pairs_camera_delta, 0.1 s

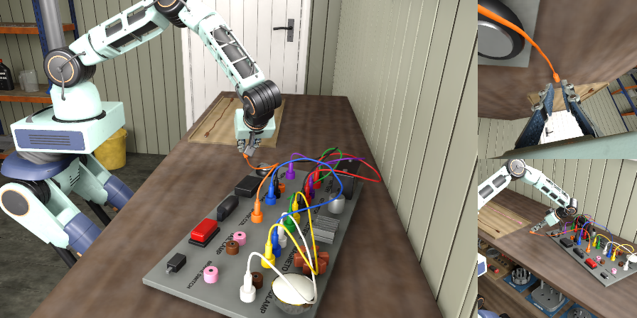R 24 -38 1077, -10 33 94, -99 5 -12, 19. Base. Camera 446, 0 -91 -40

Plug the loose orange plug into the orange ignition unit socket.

position x=-3 y=+7 z=+13 rotation rx=-0.5 ry=+0.0 rz=+0.0 | base forward=+0 left=+0 turn_left=+0.0
